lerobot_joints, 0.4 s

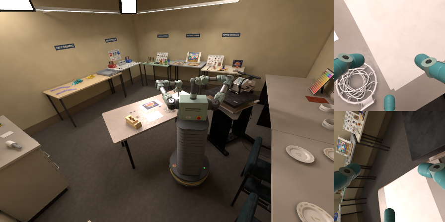R joints 119 35 -96 123 98 -124 -29, 571 -185 439, 84 -26 -47, -40 28 -87, 89, tips 0 -53 147, 46 26 147, -46 27 147. L joints 110 34 -109 105 95 -88 -127, 612 184 255, 54 11 -83, 58 -76 28, 79, tips 0 48 146, 41 -23 147, -41 -23 147. Torso joints 325. Base. Camera -1148 88 1112, 82 13 -55, 12 -99 -5
{"right_j1.pos": 119.3, "right_j2.pos": 34.8, "right_j3.pos": -96.3, "right_j4.pos": 122.7, "right_j5.pos": 97.9, "right_j6.pos": -123.6, "right_j7.pos": -29.0, "right_grip.pos": 63, "right_thumb_x.pos": 0.0, "right_thumb_y.pos": -52.8, "right_thumb_z.pos": 146.8, "right_index_x.pos": 45.8, "right_index_y.pos": 26.0, "right_index_z.pos": 147.0, "right_middle_x.pos": -45.6, "right_middle_y.pos": 26.6, "right_middle_z.pos": 146.6, "left_j1.pos": 109.5, "left_j2.pos": 34.1, "left_j3.pos": -108.8, "left_j4.pos": 104.7, "left_j5.pos": 95.4, "left_j6.pos": -88.1, "left_j7.pos": -127.4, "left_grip.pos": 56, "left_thumb_x.pos": 0.0, "left_thumb_y.pos": 47.7, "left_thumb_z.pos": 146.5, "left_index_x.pos": 41.1, "left_index_y.pos": -23.5, "left_index_z.pos": 146.6, "left_middle_x.pos": -41.2, "left_middle_y.pos": -23.5, "left_middle_z.pos": 146.6, "t1.pos": 324.7, "forward.pos": 0.0, "left.pos": 0.0, "turn_left.pos": 0.0}

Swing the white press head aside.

{"right_j1.pos": 113.8, "right_j2.pos": 37.5, "right_j3.pos": -94.4, "right_j4.pos": 116.6, "right_j5.pos": 88.1, "right_j6.pos": -120.1, "right_j7.pos": -39.9, "right_grip.pos": 63, "right_thumb_x.pos": 0.0, "right_thumb_y.pos": -52.4, "right_thumb_z.pos": 146.8, "right_index_x.pos": 46.0, "right_index_y.pos": 26.1, "right_index_z.pos": 147.1, "right_middle_x.pos": -45.4, "right_middle_y.pos": 26.1, "right_middle_z.pos": 147.0, "left_j1.pos": 109.5, "left_j2.pos": 34.0, "left_j3.pos": -108.8, "left_j4.pos": 104.7, "left_j5.pos": 95.3, "left_j6.pos": -88.1, "left_j7.pos": -127.5, "left_grip.pos": 56, "left_thumb_x.pos": 0.0, "left_thumb_y.pos": 47.4, "left_thumb_z.pos": 146.5, "left_index_x.pos": 41.4, "left_index_y.pos": -23.6, "left_index_z.pos": 146.7, "left_middle_x.pos": -41.5, "left_middle_y.pos": -23.6, "left_middle_z.pos": 146.7, "t1.pos": 324.6, "forward.pos": 0.0, "left.pos": -0.2, "turn_left.pos": 0.0}
